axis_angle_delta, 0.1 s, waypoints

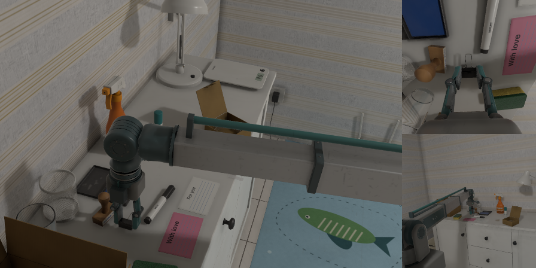R 996 167 839, 0 0 -100, -100 0 0, 31. Camera 655 843 1619, 21 -79 -58, -95 -30 6

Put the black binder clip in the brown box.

position: -4.3 -9.7 2.0; rotation: 0.07 0.17 0.98 0.4; gripper: 2.3
